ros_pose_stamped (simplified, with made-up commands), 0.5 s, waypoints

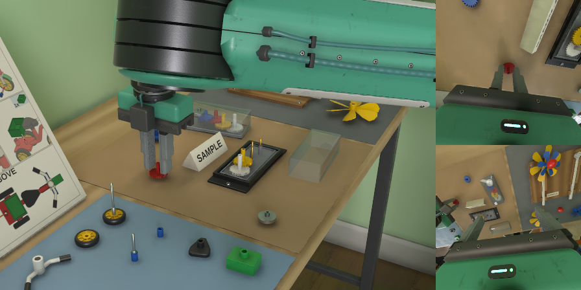R 611 -1 238, 0 0 -100, 0 -100 0, 110. L 607 262 25, 0 0 -100, -100 -7 0, 20. Camera 71 906 503, 48 -74 -47, -83 -55 1
right_pose: {position: {x: 0.6107, y: -0.0011, z: 0.2382}, orientation: {x: 1.000, y: 0.000, z: -0.001, w: 0.001}}
right_gripper: {position: 0.1100}
left_pose: {position: {x: 0.6071, y: 0.2622, z: 0.0255}, orientation: {x: 0.733, y: -0.680, z: 0.001, w: 0.000}}
left_gripper: {position: 0.0202}

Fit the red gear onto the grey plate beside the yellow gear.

right_pose: {position: {x: 0.6108, y: -0.0014, z: 0.2383}, orientation: {x: 1.000, y: 0.000, z: -0.001, w: 0.000}}
left_pose: {position: {x: 0.6075, y: 0.2624, z: 0.0270}, orientation: {x: 0.735, y: -0.679, z: 0.001, w: 0.001}}
left_gripper: {position: 0.0062}
